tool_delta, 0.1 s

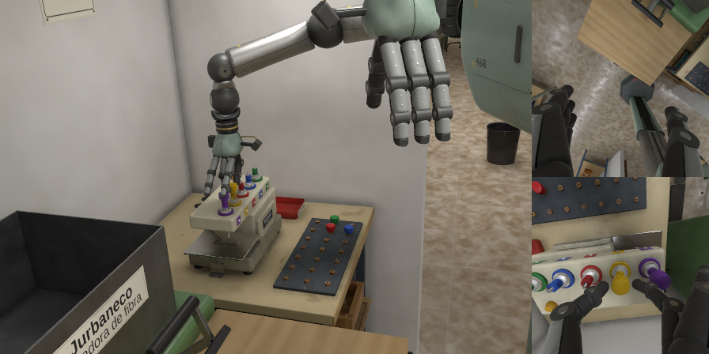R -130 568 1378, -1 100 -2, -37 -2 -93, 33, tips 0 -26 145, 23 102 130, 0 25 147, -23 101 130. L 139 179 624, 0 100 0, -16 0 99, 126, tips 0 76 145, 23 -74 147, 0 -74 147, -23 -74 147. Base. Camera 803, -3 37 93, 100 7 0

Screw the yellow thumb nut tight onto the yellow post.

R500500500500501447501t500500500i500500499m500500500r500501499 L500500500500500500500 B500500500
